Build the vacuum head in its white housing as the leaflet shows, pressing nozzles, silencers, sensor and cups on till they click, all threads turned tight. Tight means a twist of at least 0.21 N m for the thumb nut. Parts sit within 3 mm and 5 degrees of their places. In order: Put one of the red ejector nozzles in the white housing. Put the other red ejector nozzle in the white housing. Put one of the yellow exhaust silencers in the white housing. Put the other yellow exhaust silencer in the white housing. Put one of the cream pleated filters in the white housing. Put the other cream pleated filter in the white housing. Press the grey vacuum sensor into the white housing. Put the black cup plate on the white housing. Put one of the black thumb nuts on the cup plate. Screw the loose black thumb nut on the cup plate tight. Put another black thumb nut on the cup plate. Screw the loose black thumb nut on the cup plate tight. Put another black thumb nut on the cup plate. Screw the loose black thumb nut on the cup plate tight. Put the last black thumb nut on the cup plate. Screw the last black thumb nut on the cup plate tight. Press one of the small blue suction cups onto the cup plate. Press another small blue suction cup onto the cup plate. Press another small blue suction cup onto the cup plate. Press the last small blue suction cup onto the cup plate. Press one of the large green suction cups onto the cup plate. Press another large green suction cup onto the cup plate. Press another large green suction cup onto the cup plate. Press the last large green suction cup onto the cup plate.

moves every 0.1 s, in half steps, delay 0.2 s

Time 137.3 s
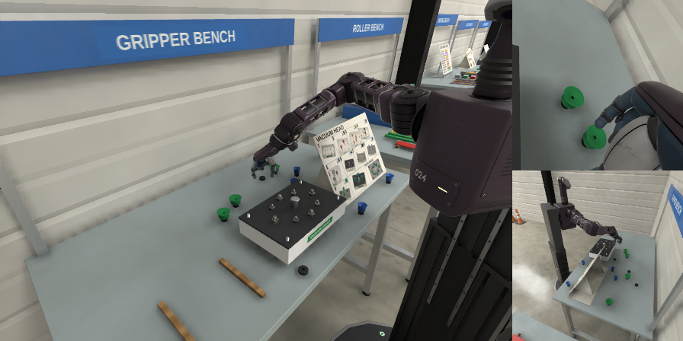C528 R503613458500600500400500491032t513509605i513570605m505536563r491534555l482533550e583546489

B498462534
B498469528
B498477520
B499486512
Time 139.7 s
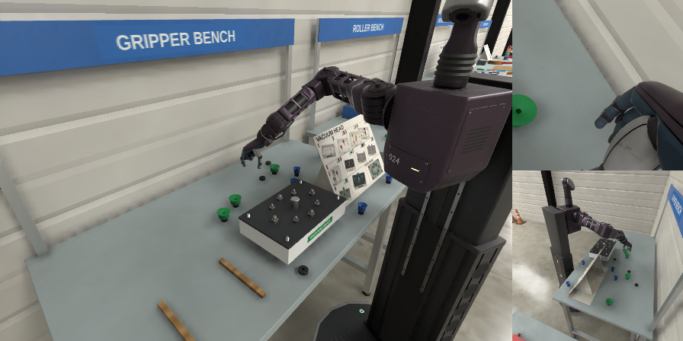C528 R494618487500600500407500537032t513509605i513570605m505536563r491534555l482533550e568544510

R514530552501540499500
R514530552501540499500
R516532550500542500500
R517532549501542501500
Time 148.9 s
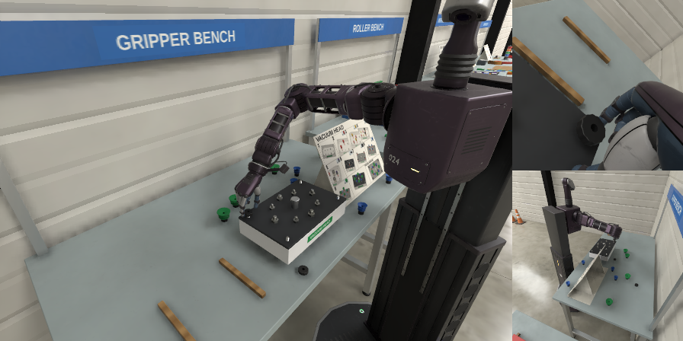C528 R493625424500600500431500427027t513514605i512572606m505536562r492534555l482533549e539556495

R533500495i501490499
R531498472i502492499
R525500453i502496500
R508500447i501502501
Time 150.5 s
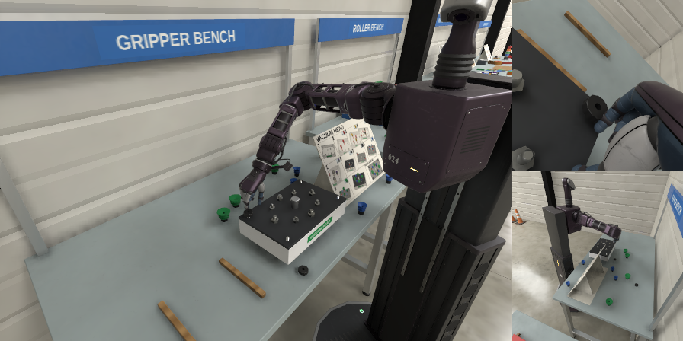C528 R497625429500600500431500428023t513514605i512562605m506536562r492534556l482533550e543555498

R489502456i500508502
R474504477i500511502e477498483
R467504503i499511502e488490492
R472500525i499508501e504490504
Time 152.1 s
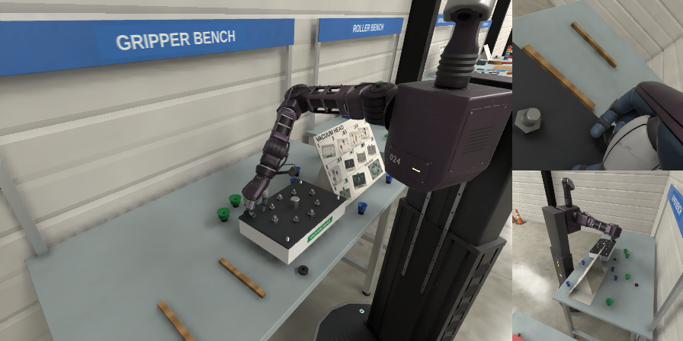C528 R498626419500600500431500427021t513514605i513559605m506536562r492534556l482533550e538557495

R484500542
R495500545i499498500
R511500539i499493500
R525500518i500490499
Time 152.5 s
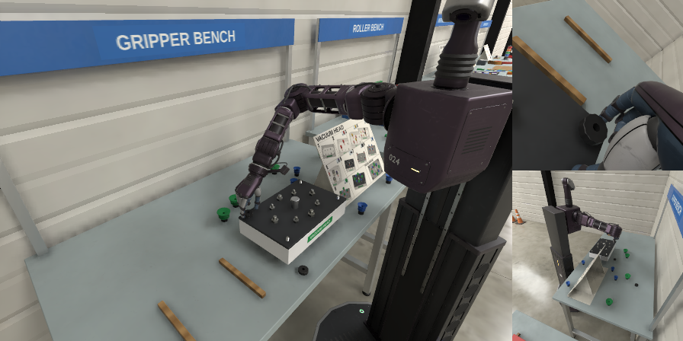C528 R493626425500600500432500427028t513514605i513574606m506536562r492534556l482533550e539556495

R534500493i501491499
R530500470i501493499
R524500452i502496500
R510502445i501503501
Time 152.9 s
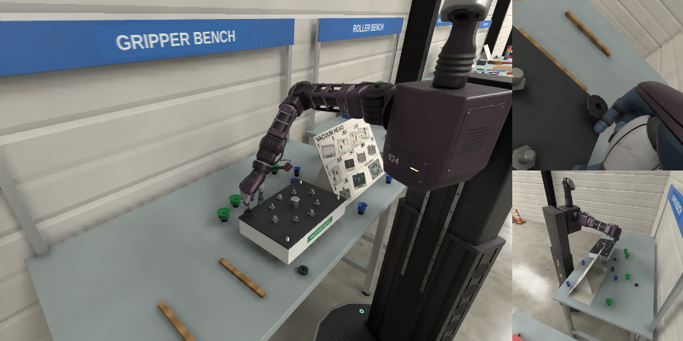C528 R497626429500600500430500428022t513514605i512561605m506536562r492534556l482533550e543554498

R491504454i500509502
R474504477i499511502
R469502504i499509501
R477498516i499506500
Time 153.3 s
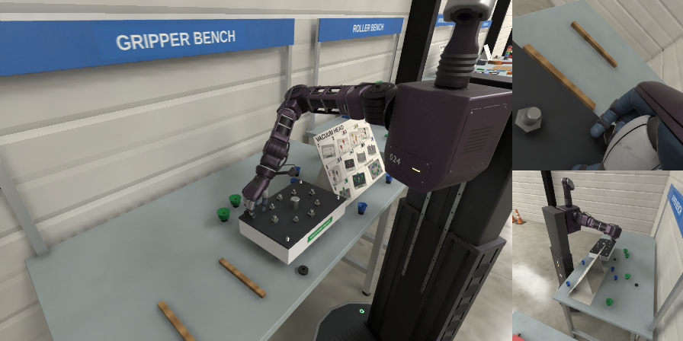C528 R498626420500600500431500427021t513514605i513560605m506536562r492534556l482533550e539557495

R486500515i499504500
Ri499499500
Ri499497500
Ri499495500
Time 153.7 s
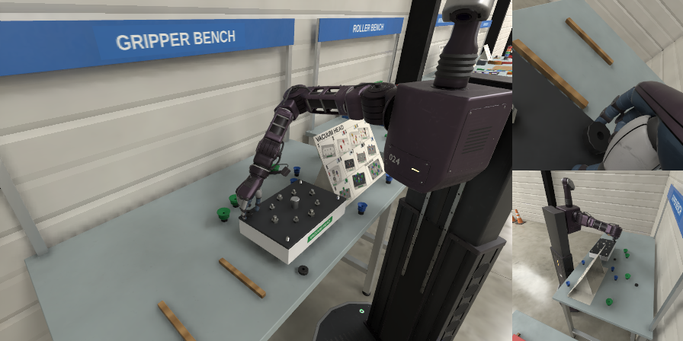C528 R494626421500600500432500427026t513514605i513570606m506536562r492534556l482533550e538557494

Ri499494499
Ri499493499
Ri499492499
Ri500492500
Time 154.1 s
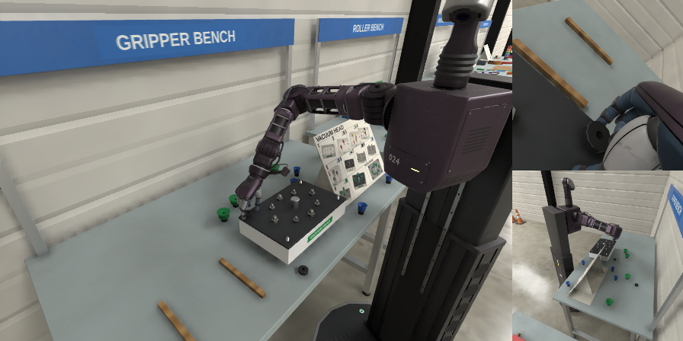C528 R494626421500600500431500427026t513514605i513569605m506536562r492534556l482533550e538557494

R503498503i500491500
R500498508i500490500
R497500511
R498500513i501489499
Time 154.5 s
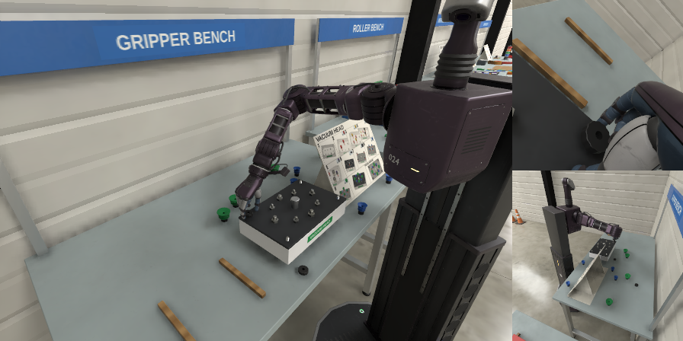C528 R493626421500600500431500427026t513514605i512569606m506536562r492534556l482533550e538557494

R501500513i502489498
R504500513i502489498
R505500512i502489498
R508500512
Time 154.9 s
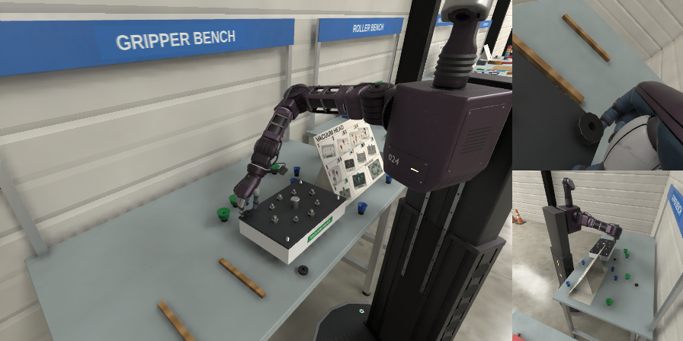C528 R492626424500600500431500427024t513514605i511566605m506536562r492534556l482533550e538556495

R511500512t499500500i502490499
R514500509
R515500505i502494499
R515500502i501496500
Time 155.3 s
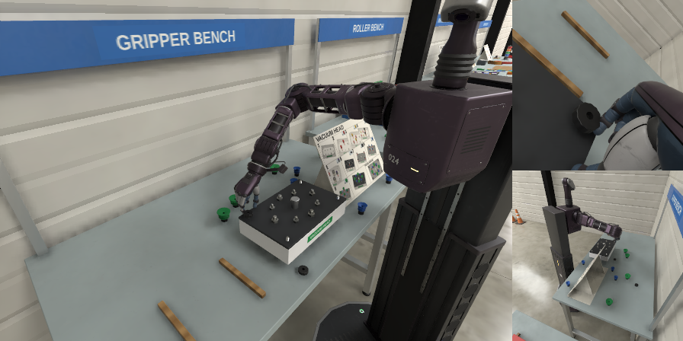C528 R492626427500600500431500428021t513515604i512561605m506536562r492534556l482533550e540555496

R517500501i501498500
R520500498i501499501
R520500495i501500500
R519500491i502502501
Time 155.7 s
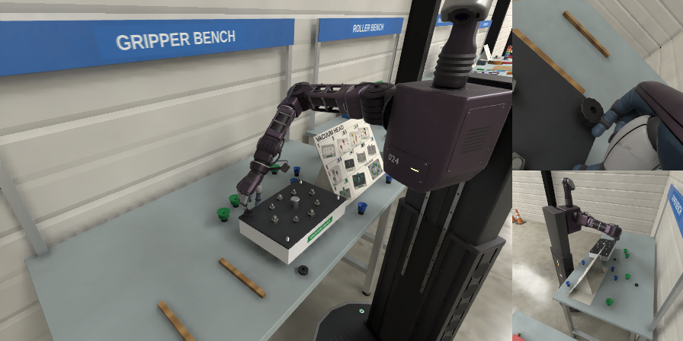C528 R494626428499600500431500428020t512515605i512559605m506536562r492534556l482533550e542555497

R516502488i501504501
R515502487i501506501
R512502486i501508501
R511502485i501510501
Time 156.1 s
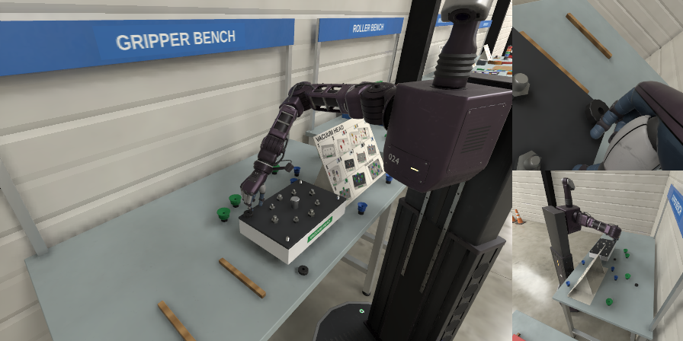C528 R497626428499600500431499428019t512515605i513556605m506536562r492534556l482533550e543555498

R508502482i501511501
R507504483i500512501
R504504483i500514501
R500504482i499514500
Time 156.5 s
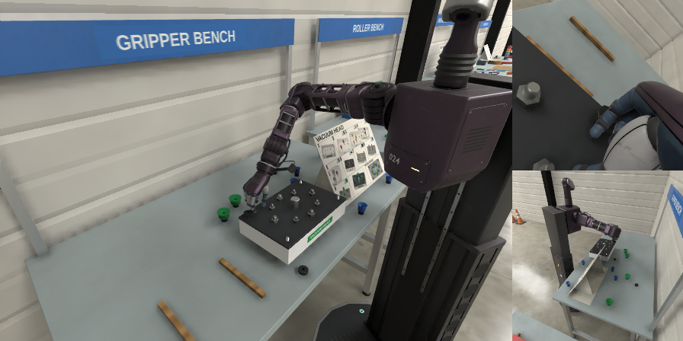C528 R499626426500600500431500428019t512515605i514557605m506536562r492534556l482533550e543555498

R497502481i499514500
R494502484i498514500
R491500487
R489500488
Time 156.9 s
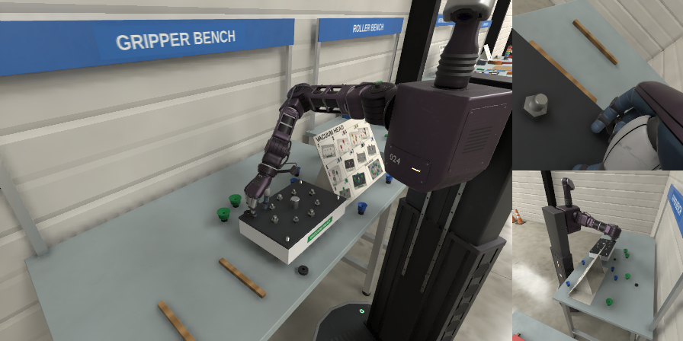C528 R500626423500600500431500427023t512515604i514565605m506536562r492534556l482533550e541556497

R489500491i498504499
R489500494i497501499
R488500495t501503500i499499500
R486500496t501508499i500493500m500500499r500500498l500500499
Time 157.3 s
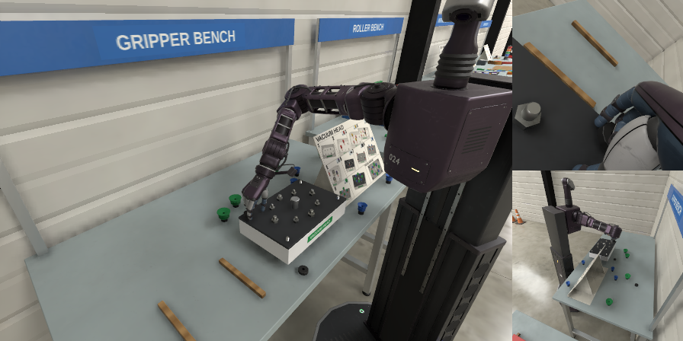C528 R498626421500600500432500427027t512514605i513571605m506536562r492534556l482533550e539557495

R486500499t501513498i501488500m500500497l500500498
R487500504i500488499r500500497
R487500506t499494501i499497500m500500501r500500501l500500501e497490500
R488500511i498498500
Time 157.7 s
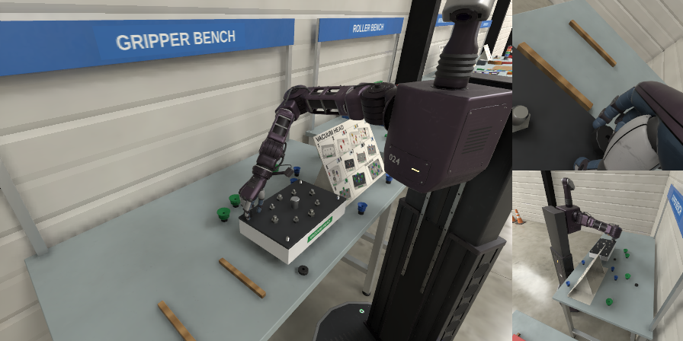C528 R496626420500600500432500427016t513523603i514566606m506536560r492534554l482533549e538557494

R488500514
R491500514i498496499
R491500514i498494499
R497500511i498492499
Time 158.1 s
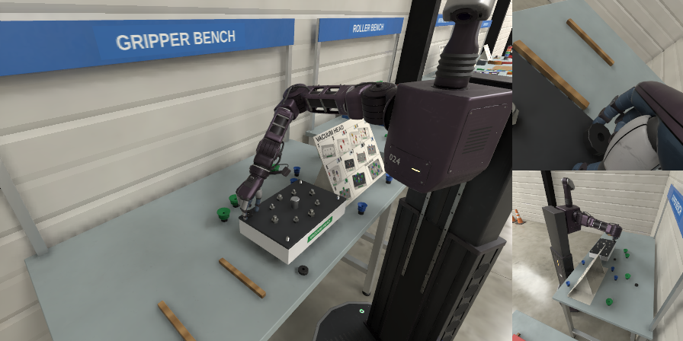C528 R493626422500600500432500427025t512516605i513569606m505536562r492534555l482533550e538556494

R499500511t500499500i499491500
R501500513
R504500513i501490499
R508500512
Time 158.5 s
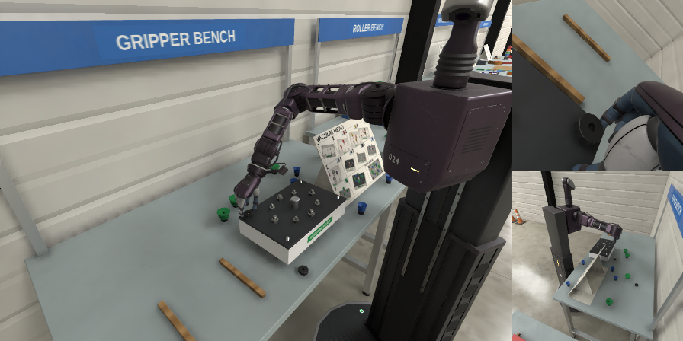C528 R492626424500600500431500427024t513515605i511567605m506536562r492534555l482533550e538555494

R509500510i501492499
R512500508
R515500505i501494499
R517500504
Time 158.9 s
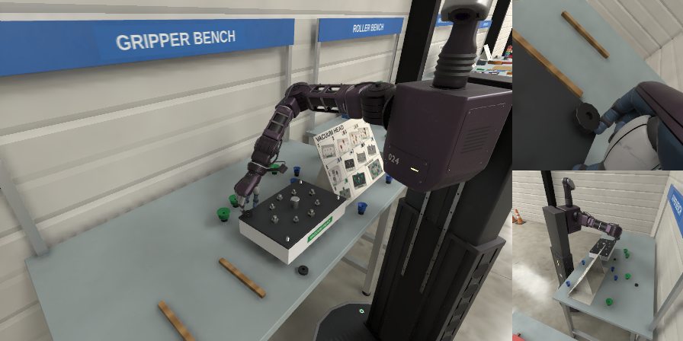C528 R492626427500600500431500428022t513515605i512562605m506536562r492534555l482533550e540555496

R514500501i501501500
R514500498i501502501
R517500495
R519500491i502501501
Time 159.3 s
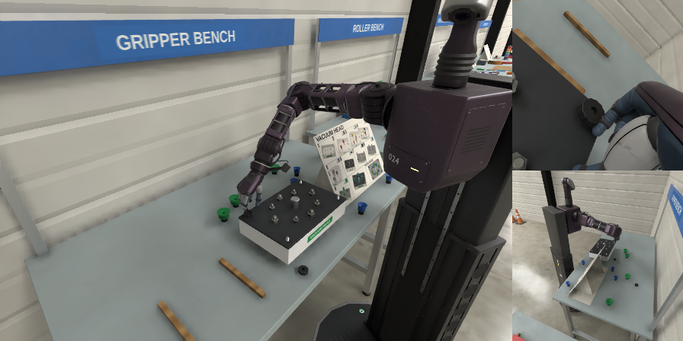C528 R494626428500600500431500428021t512515605i512561605m506536562r492534555l482533550e541554497

R519500488i502500500
R519500485
R502498496500500500500i502502500
Ri502504501
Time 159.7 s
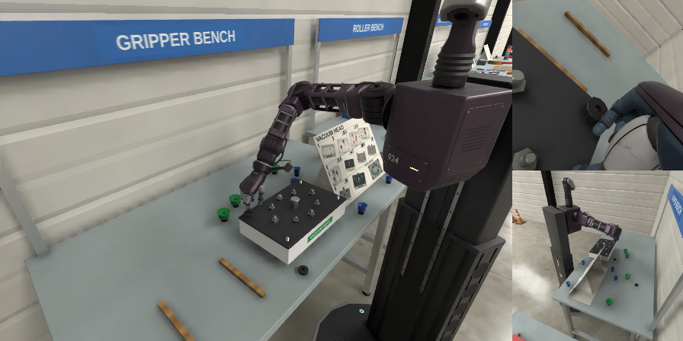C528 R496626428499600500430500428022t512514605i512561605m506536562r492534555l482533550e542554498

Ri502505501
Ri501506501
Ri501507501
Ri501508500
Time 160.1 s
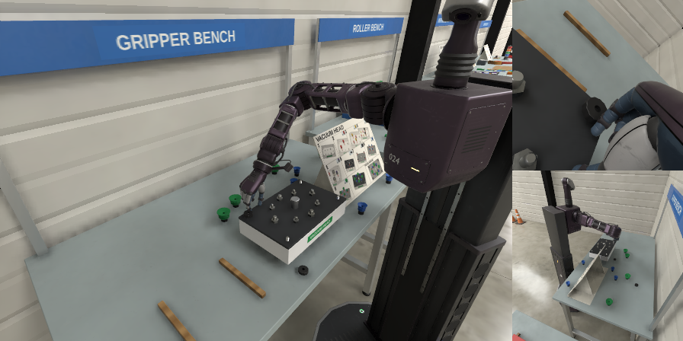C528 R496626429499600500430500429021t512514605i513560605m506536562r492534555l482533550e543554498

hold
R513500494500496500500i500509500
R529496493500494500500
R535496476500492497500i500508501
R531498453500492497500
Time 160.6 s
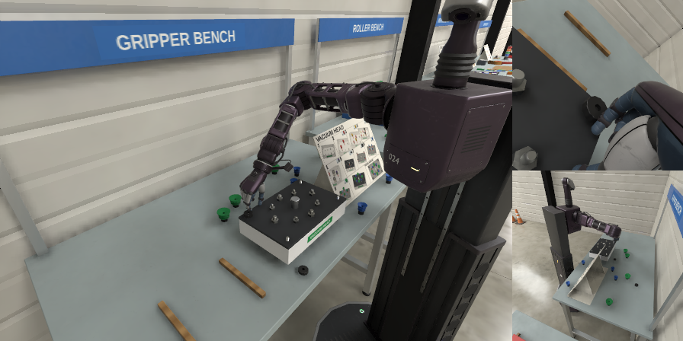C528 R497626429499600500430500428023t512514605i513563605m506536562r492534555l482533550e543554498

R504500445500492500500i501504500
R481502449500494500500i500498500
R455500468500494500500i499495500
R437498490500494500500i499495500
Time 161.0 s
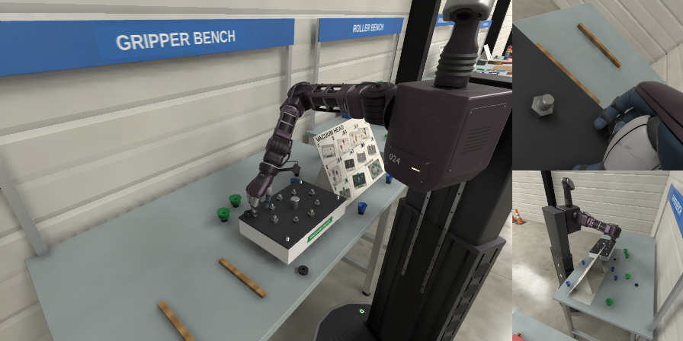C528 R502625422500600500434500425026t512514605i513570606m506536562r492534555l482533550e541555496

R449498500
hold
hold
hold
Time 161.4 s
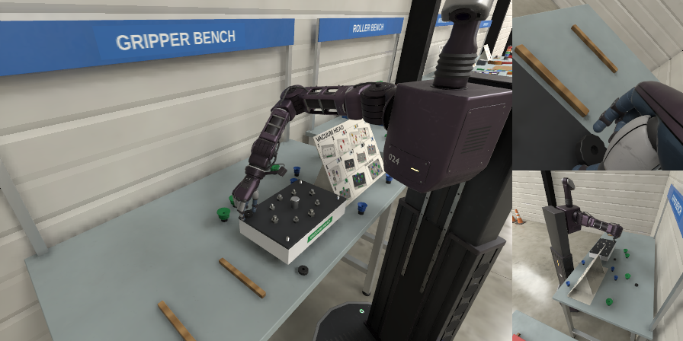C528 R491625418500600500437500422024t512514605i512565606m506536562r492534555l482533550e535556491

hold
hold
R503500500
hold
hold
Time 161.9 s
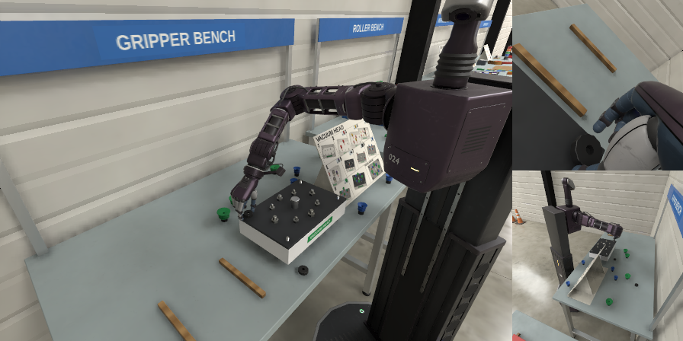C528 R491625419500600500437500423024t513514605i512564606m506536562r492534555l482533550e535556491

R501500499
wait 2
R503500500t500505500i500494500
R504500499
R506500500500502500500t500505500i500494500
R506500500500504500500t500501500i500493500
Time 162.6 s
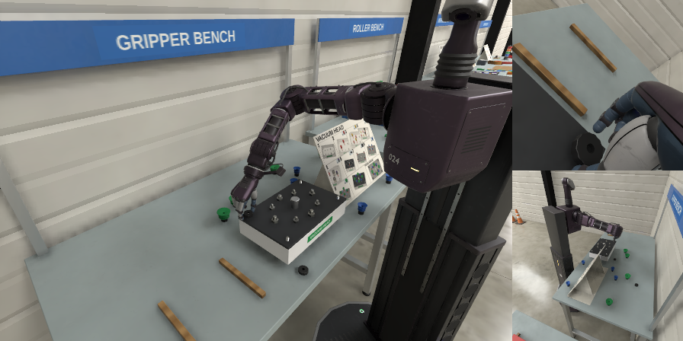C528 R491625419500600500437500423023t513515605i512563606m506536562r492534555l482533550e535556492

Ri500493500
R501500499500502500500i500495500
R501500499500502500500t501512497i502488496r500500499l500500499
R503500500500504500500t502522494i504479492m500500498r500500498l500500498
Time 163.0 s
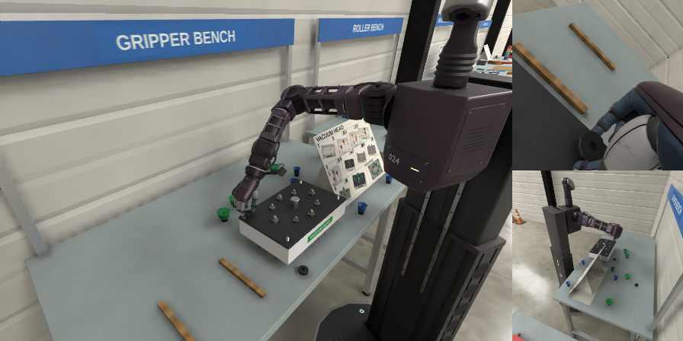C528 R491625419500600500435500424016t512518605i512557606m506536562r492534555l482533550e535556492

Rt503530489i505472487m500500497
R501498499501504501500t503528490r500500497l501500498
R503498497501512501500i504472487m500500497l501501498
R503498497500520500500m500500497r500500498
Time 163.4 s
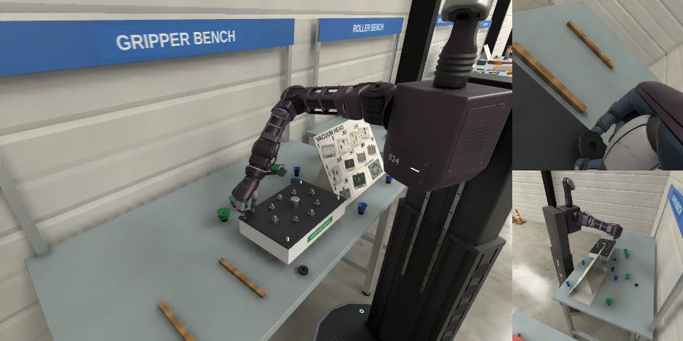C528 R491626419500600500434500425012t513521604i514555606m506536560r492534554l482533548e535557492

R503498497500524500500r500500498l500500498
R501498499500526500500
R501498499500526500500t506528489m500500497r500500498l500500498
R501498499500526500500
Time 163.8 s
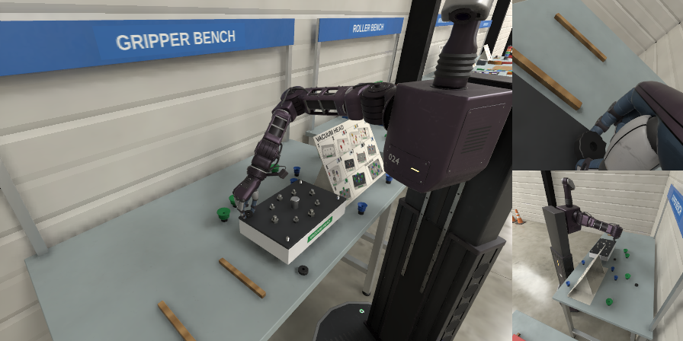C528 R491626419500600500425500434012t511521604i514555606m506537557r492534551l483534546e535558492

R501498499500526500500t509528490r500500498l500501498
R501498499500526500500
R501498499501528501500i503473488m500501499r499501498
R501498499501526501500t511528489l500501499
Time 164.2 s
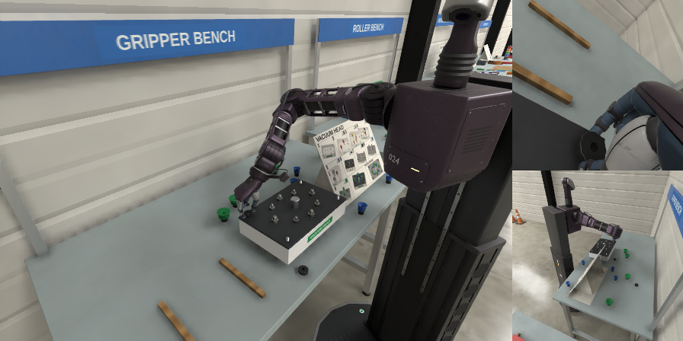C528 R491626419500600500414500449012t508521604i514555605m506537554r492534549l482534544e535559491

R501498499500520500500
R501498499500514500500
R501498499500510500500t513528489r500501500e494494497
R501498499500510500500
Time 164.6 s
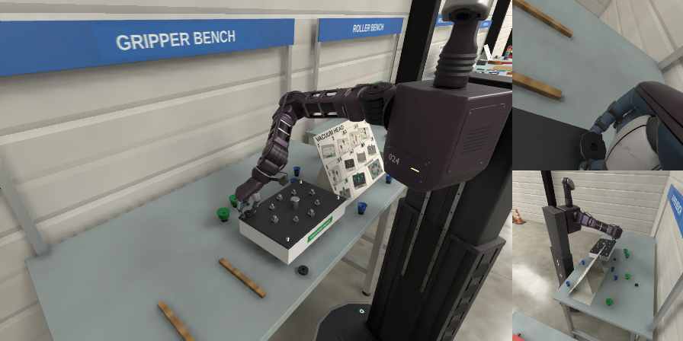C528 R491626419500600500407500464012t508521604i515555605m506538553r491534547l482535543e534561489

R501498499501510499500
R501498499501510499500
R501498499500510500500t514528489i503473488r500501499
R501498499501510501500
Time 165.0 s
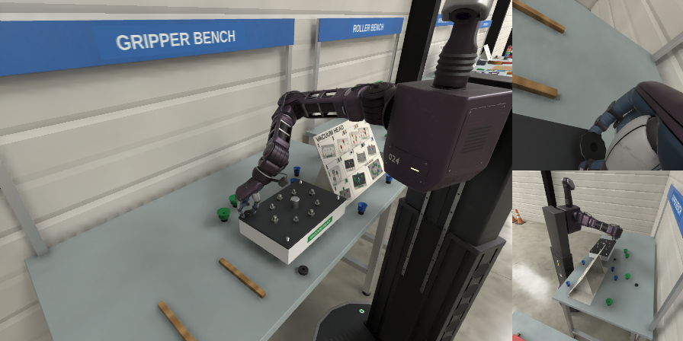C528 R491626419500600500405500470012t508521604i515555606m506538553r491535547l482535543e532561488

R501498499501510501500
R501498499500510500500t514529488i504474488
R503498500500510500500
R503498500500510500500
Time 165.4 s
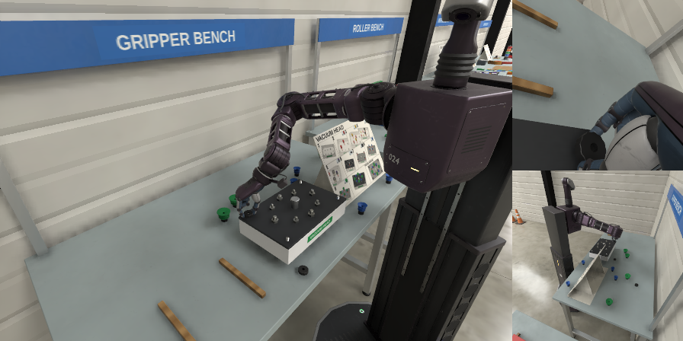C528 R491626419500600500403500477013t509521604i513555605m506538553r492536547l482535543e532562487

R501500499500498500500
Rt515529488i504474489
hold
hold
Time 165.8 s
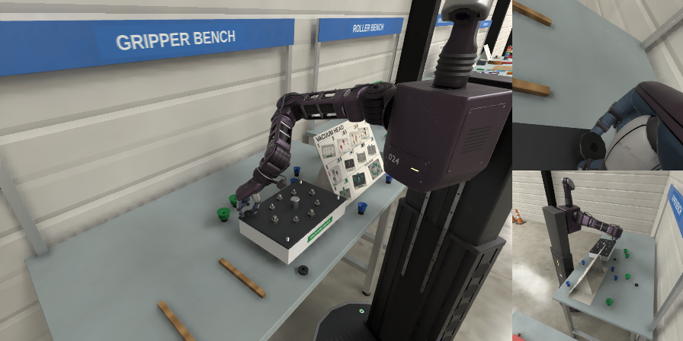C528 R491626419500600500403500478013t510521604i513554605m506538553r492536547l482535543e532562487

hold
R503498497t511523492i502480492
R503496497t504508498i500493498
Rt500499500i500501500
R501492499t500497500i501503500
R503474506500506500500t501495500i501504500
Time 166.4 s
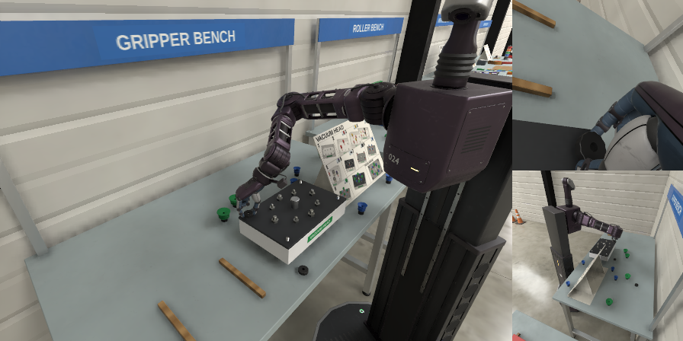C528 R491626419500600500403500477015t510520604i513556606m506538553r492536547l482535543e532561487

R505458517500510500500t502486500i500515500m500499504r500499503l500499503
R508458547501518501500t502489500i500515499m500500505
R512468578501528501500t501493500i499510500m500500505r500498506l501498505
R516480599500536500500i499502500m500500505l500499503
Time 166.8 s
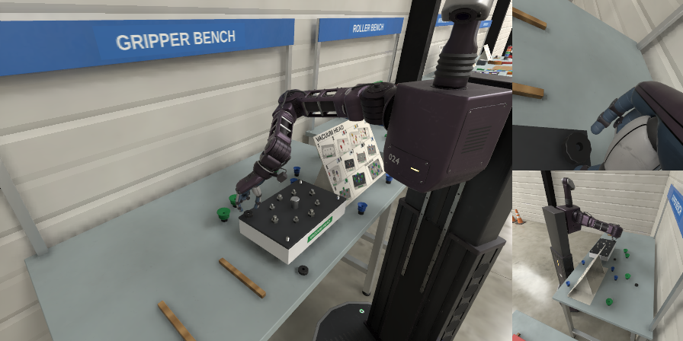C528 R492620422500600500402500482027t512511605i514565606m506537555r492535548l482534544e533560489

R519492604501538499500t500501500m500499504r500500503l500500503
R517496603501538499500r500500503l500500501
R516498604500538500500i500499500m500500502r500500502l500500501
R516498604500540500500l500500501
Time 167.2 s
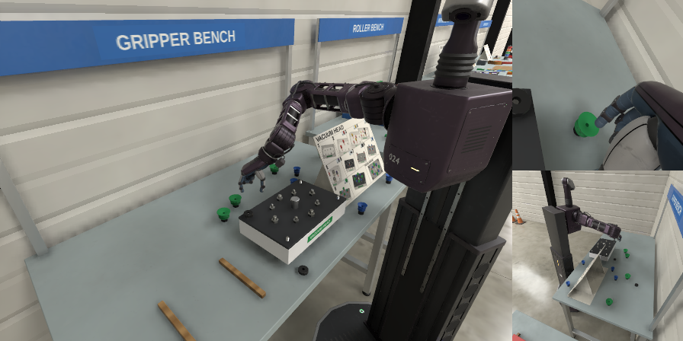C528 R495616445500600500401500511033t512508604i513571606m506536561r492534553l482533548e547552501

R517500606501540499500r500500501
R517500606501540499500l501500501
R516500607500538500500
R514500606501538501500e552480515
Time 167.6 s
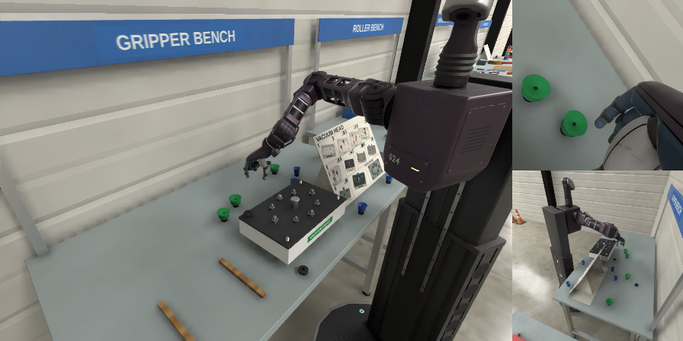C528 R498616464500600500406500535033t512508604i513570606m506537562r492534555l482533549e557547506

R516504604503538500500
R516512604501540499500
R516518604501540499500
R516524604500540500500
